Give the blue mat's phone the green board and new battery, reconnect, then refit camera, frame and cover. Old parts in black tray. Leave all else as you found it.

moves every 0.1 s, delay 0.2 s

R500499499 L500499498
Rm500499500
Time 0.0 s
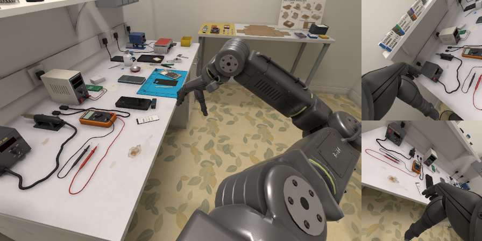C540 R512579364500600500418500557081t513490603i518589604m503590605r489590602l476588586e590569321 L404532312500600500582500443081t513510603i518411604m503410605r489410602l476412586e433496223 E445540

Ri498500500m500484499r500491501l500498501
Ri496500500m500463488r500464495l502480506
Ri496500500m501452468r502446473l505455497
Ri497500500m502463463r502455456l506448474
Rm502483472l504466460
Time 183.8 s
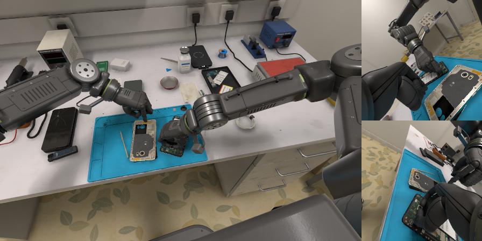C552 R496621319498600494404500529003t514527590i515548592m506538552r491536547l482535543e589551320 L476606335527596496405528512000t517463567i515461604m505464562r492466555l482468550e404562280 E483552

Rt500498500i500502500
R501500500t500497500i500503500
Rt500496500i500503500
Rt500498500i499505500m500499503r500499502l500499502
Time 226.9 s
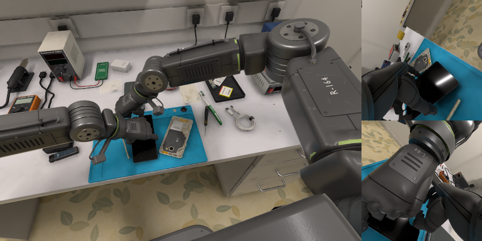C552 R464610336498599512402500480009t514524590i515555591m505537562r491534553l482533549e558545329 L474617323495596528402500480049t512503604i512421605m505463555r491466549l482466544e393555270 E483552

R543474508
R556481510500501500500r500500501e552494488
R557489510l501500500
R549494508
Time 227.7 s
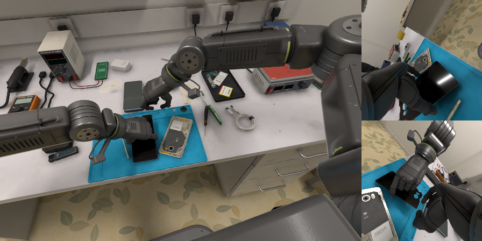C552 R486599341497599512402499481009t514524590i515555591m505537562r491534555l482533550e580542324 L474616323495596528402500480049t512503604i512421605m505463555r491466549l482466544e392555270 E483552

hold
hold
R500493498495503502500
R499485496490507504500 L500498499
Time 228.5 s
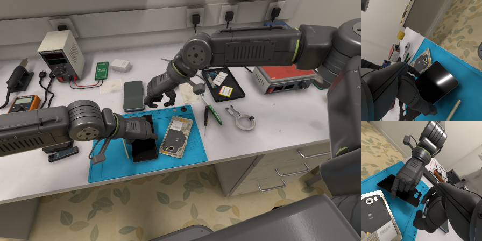C552 R488596340495600503401496488009t514524590i515555591m505537562r491534555l482533550e583542322 L474616323495596528402500480049t512503604i512421605m505463555r491466549l482466544e392555269 E483552

R497461489471521510500 L504463493524511492500
R497461488470522510500 L504466492529514490500
R497461488470521510500 L505471491532515489500
R497462488471521510500 L505475491533515488500
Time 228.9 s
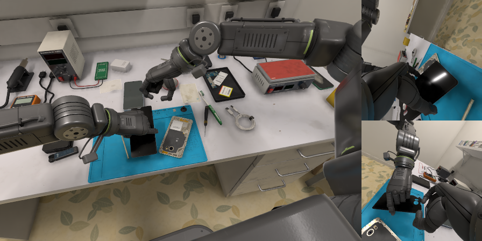C552 R486584336483596477402486512009t514524590i515555591m505537562r491534555l482533550e587541321 L475605322502591542401508488049t513503604i512420605m505463555r491465549l482466544e389552265 E483552

R497462488471521510500 L505477492534516488500
R497462488471521510500e515493490 L505478492534516489500
R498463487470521510500 L505479492534516489500
R497463486471522510500 L506479493534515489500
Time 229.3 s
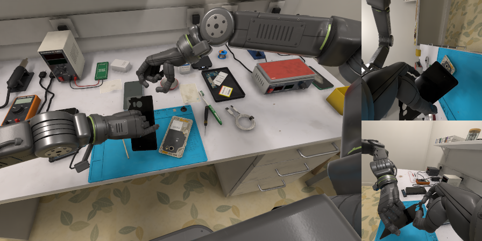C552 R485572332465582454410484540009t514524590i515555591m505537562r491534555l482533550e591541318 L477596321521569569402520509049t513503604i512420605m505463555r491465549l482466544e384556256 E483552

R495466484471521510500 L506480493533515488500
R492471482474519509500 L506480494533516488500
R488482481480514507500 L505480495533516488500
R487493482488509504500 L505479495534516489500
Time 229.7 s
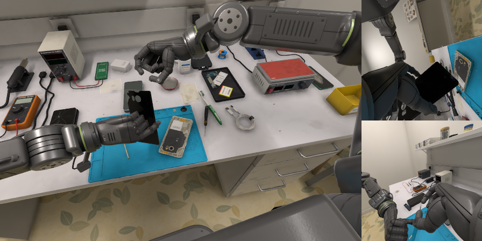C552 R483559328445560442423492564009t514524590i515555591m505537562r491534555l482533550e596537315 L480588319540537584409524534049t513503604i512420605m505463555r491465549l482466544e381558251 E483552

R489500487494504502500 L506480496534516489500
L506480496533516489500
L507480496532515489500
R500500498 L506481497530514489500t499491501i501509501
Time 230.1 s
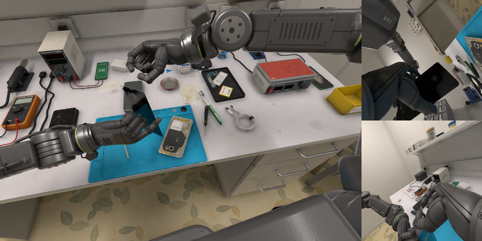C552 R479555322434546440433500574009t514524590i515555591m505537562r491534555l482533550e596533314 L482580318557500582419517556049t513503604i512420605m505463555r491465549l482466544e382559252 E483552

L505484497525512491500
L504488498519509493500
L502492499512505496500
L501496499
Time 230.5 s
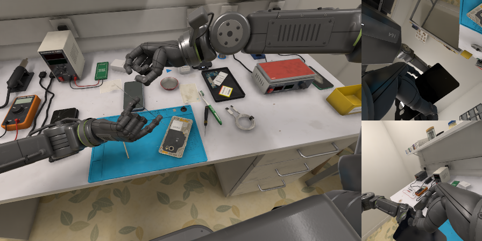C552 R478555322434545440433500574009t514524590i515555591m505537562r491534555l482533550e596533314 L484573317567467566431504572049t513503604i513420605m505463555r491465549l482466544e385563257 E483552

hold
hold
hold
hold
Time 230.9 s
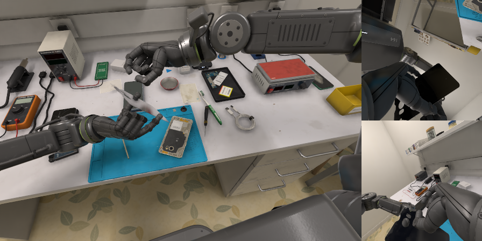C552 R479555322434545440433500574009t514524590i515555591m505537562r491534555l482533550e596533314 L485571317569459559434499575049t512503604i513420605m505463555r491465549l482466544e387564259 E483552

hold
R499500499
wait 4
R496501494502500499500
R492504489503501498500 Lt501491501
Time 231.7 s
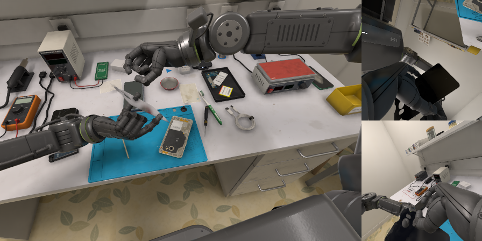C552 R478555322434545440433500574009t514524590i515555591m505537562r491534555l482533550e596533314 L485571317569459559434499575049t512503604i513420605m505463555r491465549l482466544e387564260 E483552

R489505486504501498500
R490505487503501498500
R493503491
R496501495501500499500
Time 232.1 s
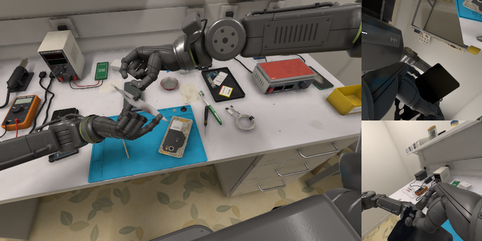C552 R476557319434548442433499574009t514524590i515555591m505537562r491534555l482533550e594529314 L485571317569459559434499575049t513503604i513420605m505463555r491465549l482466544e387564259 E483552

R499500497
L501499499
hold
hold
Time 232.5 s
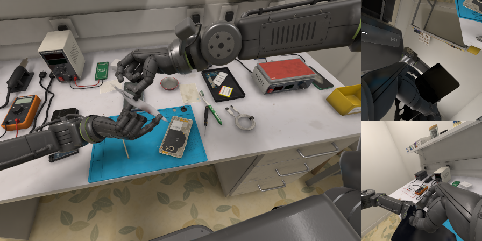C552 R475557318435549442433499574009t514524590i515555591m505537562r491534555l482533550e592526314 L485571317569459560434499575049t513503604i513420605m505463555r491465549l482466544e387564259 E483552

R497502497
R495504495
R494505494499500500500
R494504494
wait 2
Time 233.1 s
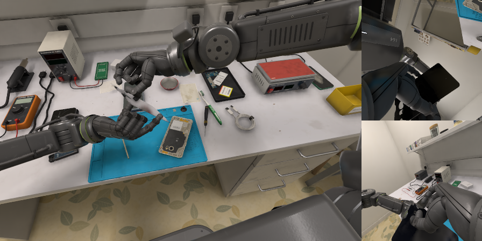C552 R473558317435549442433499574009t514524590i515555591m505537562r491534555l482533550e590524314 L485571317569459559434499575049t513503604i513420605m505463555r491465549l482466544e387564260 E483552

hold
hold
Rt500505500i500495500
hold
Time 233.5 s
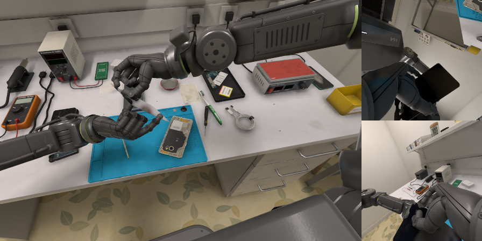C552 R472559316435548442433500574009t514524590i515555591m505537562r491534555l482533550e589523315 L485571317569459559434499575049t513503604i513420605m505463555r491465549l482466544e387564260 E483552

hold
Rt500499500i500499500
Rt501502498i501497498m500500499r500500499l500500499
Rt501503497i501496497m500500497r500500497l500500498
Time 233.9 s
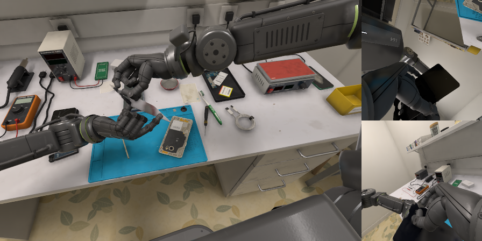C552 R472559316435548442433500574005t514526591i515552592m505537562r491534555l482533550e589523315 L485571317569459559434499575049t513503604i513420605m505463555r491465549l482466544e387564260 E483552

Ri501496498
Rt500505498i500496498m500500497l501500498
Rm500500497r500500498l501501498
Rr500500498
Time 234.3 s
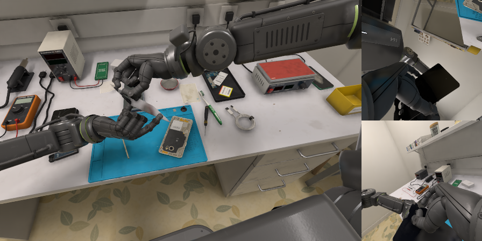C552 R472559316435548442433500574006t515526590i515551591m505537560r491534553l482533548e589523315 L485571317569459559434499575049t513503604i513420605m505463555r491465549l482466544e387564260 E483552

Ri501496499m500500497r500500498l500500498
hold
Rm500500497r500500498l500500498
Lt500495501i500504501
Lt500499500i500500501
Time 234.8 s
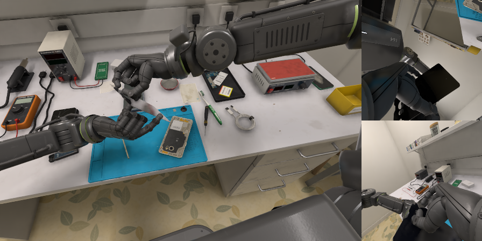C552 R472559316435548442433500574006t514526590i515551591m505537556r492534551l482533546e589523315 L485571317569459559434499575049t513503604i513420605m505463555r491465549l482466544e387564260 E483552

Lt500501500i500499500
Rm500501499r500501499l500501499 Lt500502500i500499500
Lt500502500i500499500
Lt500502500i500497500
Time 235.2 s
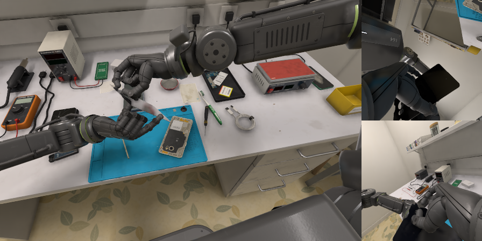C552 R472559316435548442433500574006t515526590i515551592m505537554r492534549l482534544e589523315 L485571317569459560434499575051t513504604i513419606m505463555r491465549l482466544e387564260 E483552

Lt500506499i500493498m500501503r500500502l500500501
Rr500501499 Lt500505499m500500505l500500502
Lt500503499m500500505l500501503
Lm500500504r500500502l500500503
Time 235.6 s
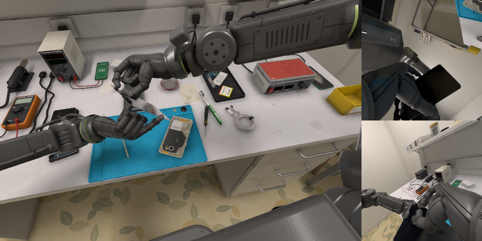C552 R472559316435548442433500574006t514526590i515551592m505538553r492535548l482535544e589523315 L485571317569459559434499575057t513508604i513415605m505463555r491465549l482466545e387564260 E483552

Lm500500503l500500501
Lr500500502l500500501
Lm500500501l500500501
Lr500500502
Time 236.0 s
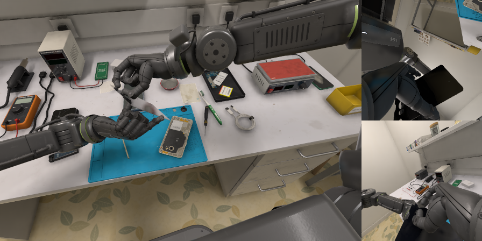C552 R472559316435548442433500574006t514526590i515551592m505538553r492536548l482535543e589523315 L485571317569459559434499575059t513511603i513414605m505463562r491465552l481466548e387564260 E483552

Ll501500501
hold
Lr500501501
Ll500501501
hold
hold
hold
Rt502505498
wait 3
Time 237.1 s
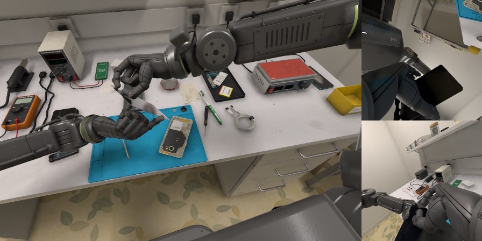C552 R472559316435548442433500574006t514526590i515551592m505538553r492536548l482535543e589523315 L485571317569459559434499575060t513511603i513414605m505463562r491466555l482467550e387564260 E483552

hold
hold
L499500498
L494503494
L487506487
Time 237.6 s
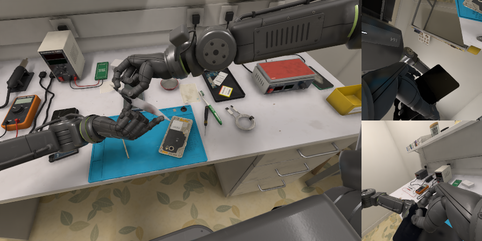C552 R472559316435548442433500574006t515526590i515551592m505538553r492536548l482535543e589523315 L485571317569459559434499575060t513511603i513414605m505463562r491466555l482467550e387564260 E483552

R500499498 L476509480496500501500
L465508475489499504500e480485463
R501502498502499499500 L459509474480498508500
R503508499506497497500 L459509478472497511500
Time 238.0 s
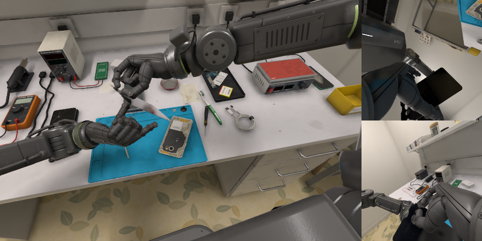C552 R472559316435548442433500574006t515526590i515551592m505538553r492536548l482535543e589523315 L480573313569460561434500575060t513511603i513414605m505463562r491466555l482467550e385564256 E483552

R507515500510494494500e499501501 L461511482467496514500
R510523502515491490500e499503502 L463512486464496515500
R512528502518489488500 L465512490463496515500
R513531502520488487500 L468512494463496515500
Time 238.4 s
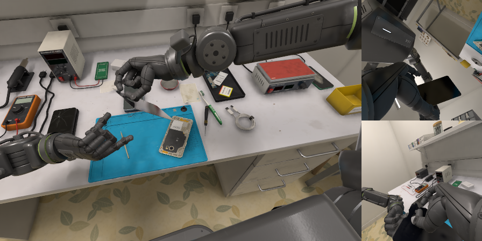C552 R474562316439555443430497572006t515526590i515551592m505538553r492536548l482535543e589524315 L467578306570488571431514571060t513511603i513413605m505463562r491466555l482467550e378556241 E483552

R513532502521488487500 L472513500463495515500
R513533502522487486500 L477514506462495516500e500484496
R513533502522487486500 L483514515462495516500e503483514
R514533502522487486500 L490514525462495516500e507479532
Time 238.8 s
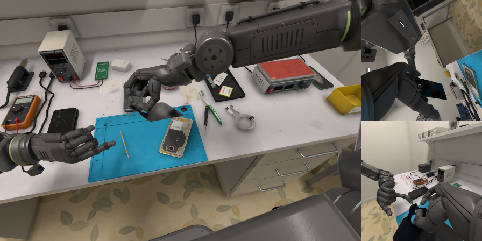C552 R478572317455574450421493561006t515526590i515551592m505538553r492536548l482535543e589524316 L457583305565528570424528559060t513511603i513413605m505463562r491466555l482467550e376548231 E483552

R514533501521487486500 L498515536462495515500e513477551
R514534501521487486500e489497504 L507516547462495515500
R514535500521487486500e491507507 L513516555463495516500
R514537501521488487500e494519510 L517516560463495516500
